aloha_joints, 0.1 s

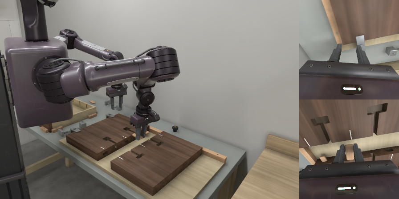R joints 102 25 -119 105 -58 8 -115, 433 -57 77, -3 12 -99, -97 -24 0, 23. L joints 105 56 -119 104 -72 4 50, 462 289 93, -1 0 -100, -100 -5 1, 40. Torso joints 788. Base. Camera -35 -906 630, 48 80 -35, 86 -51 3
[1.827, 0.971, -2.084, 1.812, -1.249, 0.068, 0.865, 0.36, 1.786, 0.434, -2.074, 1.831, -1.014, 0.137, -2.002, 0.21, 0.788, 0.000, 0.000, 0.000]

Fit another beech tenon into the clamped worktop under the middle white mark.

[1.860, 1.084, -2.119, 1.765, -1.263, 0.076, 0.713, 0.36, 1.760, 0.384, -2.073, 1.833, -0.988, 0.129, -2.056, 0.13, 0.787, 0.000, 0.000, 0.000]
